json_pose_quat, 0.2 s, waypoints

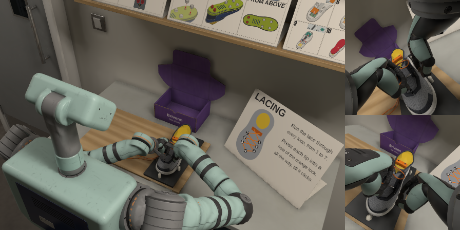R 467 -37 92, -16 38 -91, 98 -1 -18, 0, tips 15 32 90, 16 46 91, 5 37 62. L 471 7 93, 17 -19 -97, -98 -11 -15, 0, tips 15 -32 90, 16 -44 91, 6 -38 52. Base. Camera -366 -492 1150, 66 37 -65, 49 -87 0
{"right": {"position": [0.467, -0.037, 0.092], "rotation": [0.197, -0.706, -0.676, -0.074], "gripper": 0.000, "thumb": [0.015, 0.032, 0.090], "index": [0.016, 0.046, 0.091], "middle": [0.005, 0.037, 0.062]}, "left": {"position": [0.471, 0.007, 0.093], "rotation": [0.015, 0.733, -0.668, 0.127], "gripper": 0.000, "thumb": [0.015, -0.032, 0.090], "index": [0.016, -0.044, 0.091], "middle": [0.006, -0.038, 0.052]}, "base": [0.000, 0.000, 0.000]}

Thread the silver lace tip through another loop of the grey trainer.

{"right": {"position": [0.467, -0.035, 0.086], "thumb": [0.015, 0.028, 0.091], "index": [0.015, 0.050, 0.092], "middle": [0.006, 0.037, 0.062]}, "left": {"position": [0.466, 0.004, 0.091], "rotation": [0.016, 0.732, -0.669, 0.127], "thumb": [0.016, -0.037, 0.087], "index": [0.017, -0.041, 0.090]}}
